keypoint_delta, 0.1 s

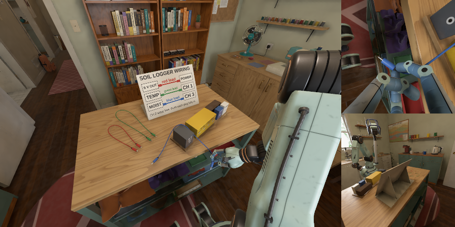R 224 621 335, -62 74 27, 23 -15 96, 14, tips 0 28 102, 8 -1 141, -8 -1 141. Base. Camera 1413, 0 66 75, 100 0 0

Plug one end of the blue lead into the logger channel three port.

R507487501495498494505506501t500500500i481498489m518498489 B500500500
